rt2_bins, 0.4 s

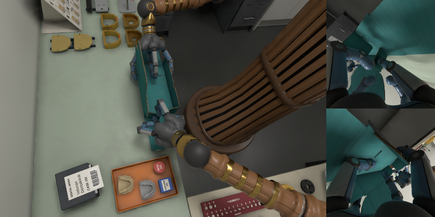R 595 -75 882, -2 80 -60, -2 60 80, 31, tips 0 -31 178, 76 -7 184, 0 20 179, -89 3 178. L 632 144 895, 25 -69 -68, 1 70 -71, 16, tips 0 1 179, 35 0 132, 0 -34 132, -35 0 132. Base. Camera 744 397 1624, -19 -37 -91, -97 20 12

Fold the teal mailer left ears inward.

0 128 128 128 128 128 128 209 128 132 128 128 128 128 128 128 128 130 127 129 133 92 129 101 160 196 237 128 127 128 128 128 128 128 128 128 128 128 128 128 128 128
